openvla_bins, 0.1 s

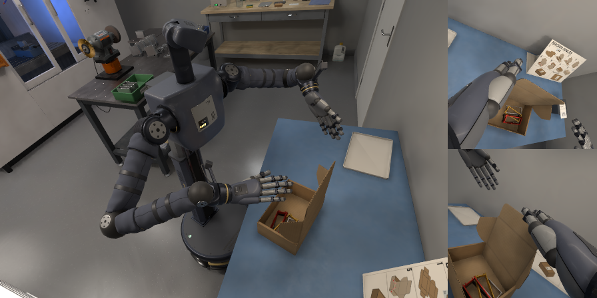R 129 150 790, 58 39 71, 80 -42 -43, 30, tips 56 103 74, 27 143 97, 4 153 102, -17 145 98, -40 123 85. L 324 -78 843, -42 86 -31, -88 -47 -11, 28, tips 55 -104 74, 27 -143 97, 4 -151 106, -17 -145 98, -39 -123 85. Base. Camera 1783, -12 -73 -67

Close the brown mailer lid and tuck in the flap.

154 129 129 116 132 125 78 128 128 128 128 128 128 128 128 128 128 128 128 128 128 128 128 128 128 128 128 128 74 128 128 128 128 128 128 128 128 128 128 128 128 128 128 128 128 128 128
